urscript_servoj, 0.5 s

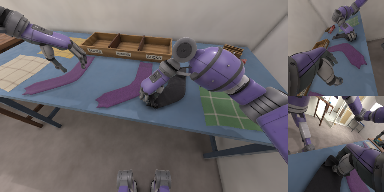R joints 93 35 -58 106 97 -84 -51, 431 -31 21, -1 2 -100, -41 91 2, 3, tips 17 41 122, 21 58 125, 4 58 124, -12 55 122. L joints 90 61 -29 100 100 -91 -33, 502 270 143, 0 0 -100, -40 92 0, 50, tips 15 -14 124, 21 -79 125, 4 -79 125, -12 -79 122. Torso joints 282. Base. Head 0 54. Camera 196 0 374, 59 0 -81, 0 -100 0
servoj([1.6160, 0.6081, -1.0040, 1.8497, 1.6984, -1.4659, -0.8925]) # right
rq_move(248) # right
set_thumb([0.017, 0.041, 0.122]) # right
set_index([0.021, 0.058, 0.125]) # right
set_middle([0.004, 0.058, 0.124]) # right
set_ring([-0.012, 0.055, 0.122]) # right
servoj([1.5731, 1.0682, -0.5060, 1.7514, 1.7434, -1.5850, -0.5798]) # left
rq_move(122) # left
set_thumb([0.015, -0.014, 0.124]) # left
set_index([0.021, -0.079, 0.125]) # left
set_middle([0.004, -0.079, 0.125]) # left
set_ring([-0.012, -0.079, 0.122]) # left
set_torso([0.282])
set_base([0.000, 0.000, 0.0000])
set_head([-0.0006, 0.9426])

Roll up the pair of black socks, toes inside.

servoj([1.5258, 0.6553, -0.8698, 1.7518, 1.9248, -1.4551, -1.0763]) # right
rq_move(255) # right
set_thumb([0.017, 0.050, 0.118]) # right
set_index([0.021, 0.051, 0.122]) # right
set_middle([0.004, 0.056, 0.123]) # right
rq_move(123) # left
set_index([0.021, -0.080, 0.125]) # left
set_head([-0.0018, 0.9422])
